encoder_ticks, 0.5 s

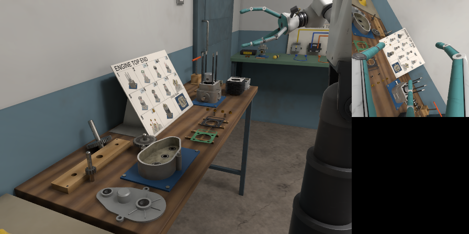R joints -29 22 83 117 114 -90 17, 273 -561 350, 88 41 -23, 47 -82 34, 160, tips 0 -86 200, 75 43 200, -75 43 200. Torso joints 470. Base. Camera 151 615 451, 32 -87 -37, -94 -34 -1
1713,2301,2991,3376,3350,1028,2246,160,0,-86,200,75,43,200,-75,43,200,470,0,0,2048

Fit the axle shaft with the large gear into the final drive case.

1709,2275,2785,3569,3113,1133,2358,119,0,-64,200,56,32,200,-56,32,200,470,0,0,2048
